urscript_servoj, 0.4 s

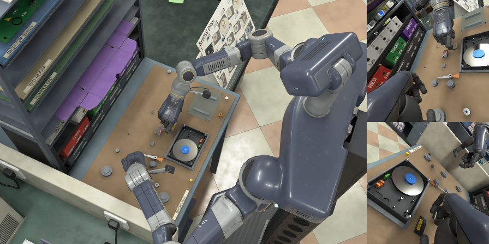R joints 40 57 -93 80 87 -55 -60, 470 -57 910, 8 0 -100, -1 100 0, 30, tips 16 16 107, 16 78 108, 6 43 74, -10 40 66, -22 39 60. L joints 63 86 -113 100 94 -33 -19, 469 198 984, 0 0 -100, -64 77 0, 21, tips 17 -21 107, 17 -72 108, 6 -44 74, -10 -41 66, -22 -39 59. Torso joints 692. Base. Camera 129 654 2359, 18 -45 -88, -91 -42 3
servoj([0.7015, 0.9948, -1.6290, 1.3978, 1.5126, -0.9678, -1.0482]) # right
rq_move(176) # right
set_thumb([0.016, 0.016, 0.107]) # right
set_index([0.016, 0.078, 0.108]) # right
set_middle([0.006, 0.043, 0.074]) # right
set_ring([-0.010, 0.040, 0.066]) # right
set_little([-0.022, 0.039, 0.060]) # right
servoj([1.0966, 1.5083, -1.9690, 1.7406, 1.6456, -0.5673, -0.3362]) # left
rq_move(199) # left
set_thumb([0.017, -0.021, 0.107]) # left
set_index([0.017, -0.072, 0.108]) # left
set_middle([0.006, -0.044, 0.074]) # left
set_ring([-0.010, -0.041, 0.066]) # left
set_little([-0.022, -0.039, 0.059]) # left
set_torso([0.692])
set_base([0.000, 0.000, 0.0000])

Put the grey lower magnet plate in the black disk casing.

servoj([0.6956, 0.9669, -1.6352, 1.3657, 1.5042, -0.9525, -1.0773]) # right
rq_move(175) # right
set_index([0.016, 0.077, 0.108]) # right
set_middle([0.006, 0.043, 0.073]) # right
set_ring([-0.010, 0.040, 0.065]) # right
set_little([-0.021, 0.039, 0.059]) # right
rq_move(198) # left
set_thumb([0.017, -0.022, 0.107]) # left
set_index([0.016, -0.072, 0.108]) # left
set_little([-0.021, -0.039, 0.059]) # left
set_base([0.000, 0.000, 0.0001])
